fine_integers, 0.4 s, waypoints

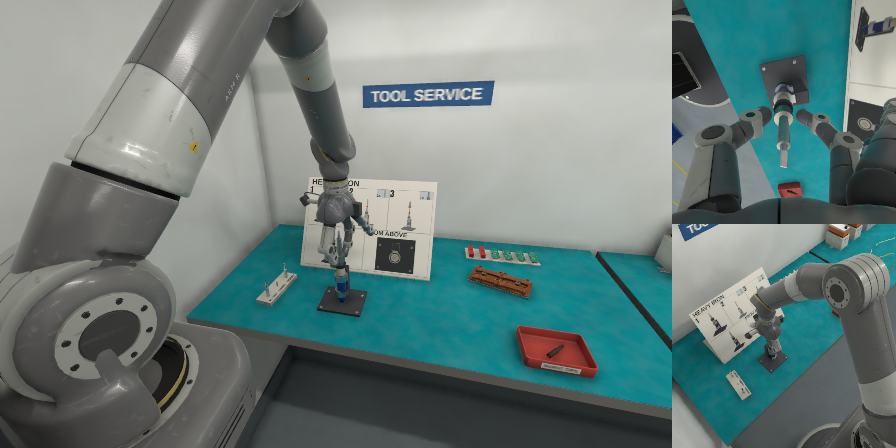R 596 -82 161, 1 0 -100, 96 -26 1, 32, tips 0 -29 175, 30 125 157, 0 27 178, -30 125 157. Base. Camera -97 -284 590, 87 26 -43, 26 -96 -5
59595,-8230,16064,24918,19036,34,3201,0,-2855,17534,3034,12473,15664,0,2677,17790,-3034,12463,15685,0,0,0

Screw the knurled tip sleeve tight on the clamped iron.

59512,-8240,16058,14495,27863,-13,3218,0,-2787,17529,3034,12448,15692,0,2664,17786,-3034,12418,15732,-5,0,3
